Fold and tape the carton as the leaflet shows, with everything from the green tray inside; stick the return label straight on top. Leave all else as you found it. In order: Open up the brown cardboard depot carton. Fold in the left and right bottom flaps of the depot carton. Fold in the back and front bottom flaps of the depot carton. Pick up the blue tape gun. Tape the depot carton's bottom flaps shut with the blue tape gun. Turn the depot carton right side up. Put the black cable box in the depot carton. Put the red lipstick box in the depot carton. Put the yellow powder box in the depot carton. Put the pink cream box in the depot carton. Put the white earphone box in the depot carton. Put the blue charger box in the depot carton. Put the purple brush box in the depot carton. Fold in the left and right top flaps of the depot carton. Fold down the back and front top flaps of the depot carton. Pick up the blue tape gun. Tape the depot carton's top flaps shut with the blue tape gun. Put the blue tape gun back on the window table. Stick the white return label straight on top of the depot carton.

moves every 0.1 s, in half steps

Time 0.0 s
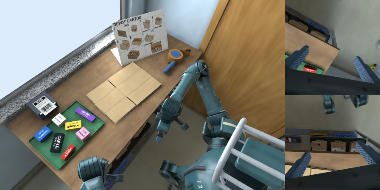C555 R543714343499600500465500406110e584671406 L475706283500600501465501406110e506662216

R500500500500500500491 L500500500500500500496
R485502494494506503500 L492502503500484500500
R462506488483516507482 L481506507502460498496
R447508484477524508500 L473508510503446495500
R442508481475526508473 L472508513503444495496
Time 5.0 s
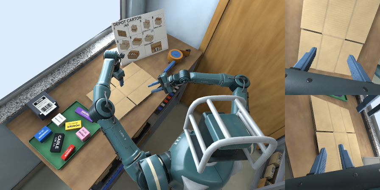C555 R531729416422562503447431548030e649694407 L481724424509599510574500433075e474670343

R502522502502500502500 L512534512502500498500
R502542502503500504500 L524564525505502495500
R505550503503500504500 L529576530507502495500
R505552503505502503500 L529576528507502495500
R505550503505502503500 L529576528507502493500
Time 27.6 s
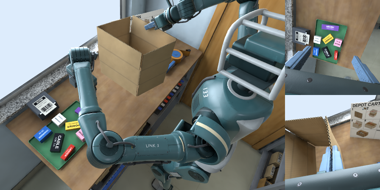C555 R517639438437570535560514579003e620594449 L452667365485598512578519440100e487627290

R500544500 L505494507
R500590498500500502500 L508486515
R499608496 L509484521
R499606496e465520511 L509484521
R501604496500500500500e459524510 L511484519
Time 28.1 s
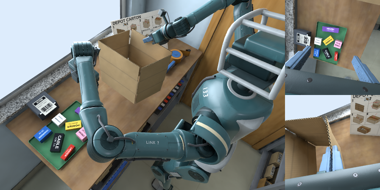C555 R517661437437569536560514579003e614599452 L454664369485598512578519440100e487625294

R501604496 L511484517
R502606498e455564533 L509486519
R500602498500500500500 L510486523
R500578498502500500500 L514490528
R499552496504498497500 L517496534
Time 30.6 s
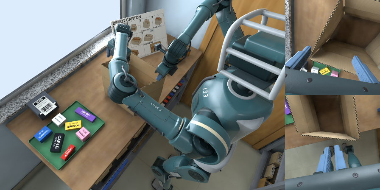C555 R537680396483598512560500580011e591604446 L482685424485598511579519441100e495630343

hold
hold
R510522502 L487524518
R519544505 L477548534
R513556506 L482564527
R503558504502500502500 L493562509
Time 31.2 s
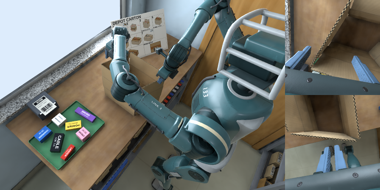C555 R540688397483598512560501580011e590606447 L478694429485598511579519441100e497636349

R483542511505500505500 L514540488500502500500
R468522525507500509500 L532514475497502496500
R459512533510500515500e493498493 L538500470495500495500
R457512533513500518500 L540498470493500493500
R459520533518500522500 L536496472492500489500
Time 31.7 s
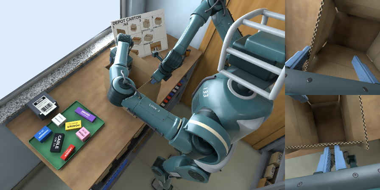C555 R532695403474594520560500580011e586608446 L486699423488599508579514440101e494637344

R460528530520500525500 L535498476490500485500
R468532525518500524500 L531504477490500485500
R471534523518500522500 L529508479490500485500
R476534518518502522500 L526510482490500487500
R482532513515502520500 L522512484490502487500
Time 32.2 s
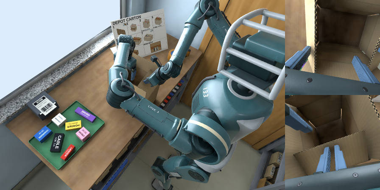C555 R523704410454582535560500580011e578611441 L493700417500600500580500440101e493638343

R487530510513500518500e469520481 L520516485490502487500
R491528507512500514500 L518520487490500489500
R493522507510500511500 L518528487
R495518505507500509500 L516536487
R497514505505500505500 L513542490500500502500
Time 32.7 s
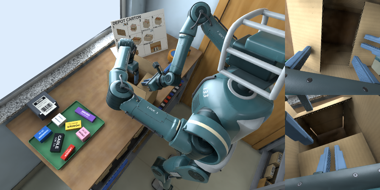C555 R521710411443571542560500580011e571617437 L498705414506600495579492440100e492641343

R498510502503500504500 L509544491503500506500
R498506502 L503544493505500507500
R500496502500502498500 L501540496505500507500
R504460501497502492500 L500528498503500504500
R508422501492500489508e557432513
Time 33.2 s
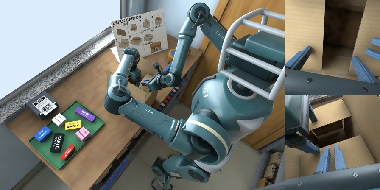C555 R521707412444571543560500580011e572615437 L500714413500600500579500439099e491643340

R514406502490498485500e576424519 L500508498500500500500e500496500
R519406507487500484527e583436526
R527414520485500480500e591452536
R535428533482500476512
R546458548485500480500
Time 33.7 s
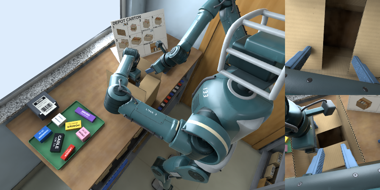C555 R526685415454582534560500580040e596600446 L500714413500600501580501439099e491642340

R547484555490500485500
R530498538495500491500
R510502513
R500502502
hold
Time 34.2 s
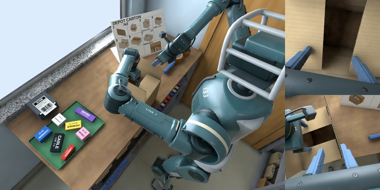C555 R534681423462588528560500580040e607602453 L500714413500600501580501439099e491642340

hold
hold
hold
R498498500
hold
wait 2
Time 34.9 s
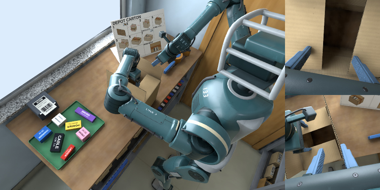C555 R534681424462588528560500580040e607602453 L500714413500600501580501439099e491642340

R510518515500490500500
R518536527500480500500e531524530
R513550518500486500500e509524521
R500554500500494500496e479520507
R487536480
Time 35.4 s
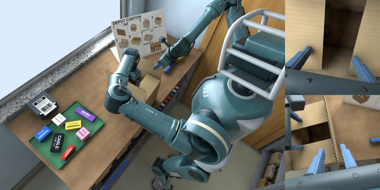C555 R536692426460588524551500586036e608607457 L500714413500600501580501439099e491642340

R481514469500500500492
R481508467
R481512471500500500493
R482520474498500500500
R484526474496500503496
